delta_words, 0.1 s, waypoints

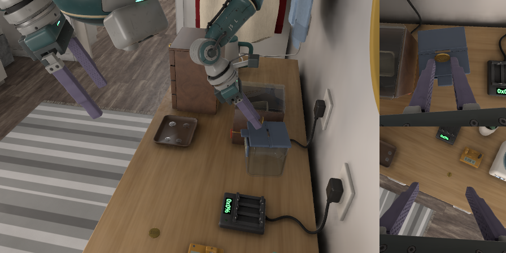R -161 283 464, 38 92 8, 11 4 -99, 80. L 164 491 670, 59 81 -4, -7 0 -100, 25. Camera 650, -1 61 80, 100 1 0

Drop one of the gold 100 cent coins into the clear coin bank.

R right 0 L right 8 down 2 near 1 tipaway 0 close 5
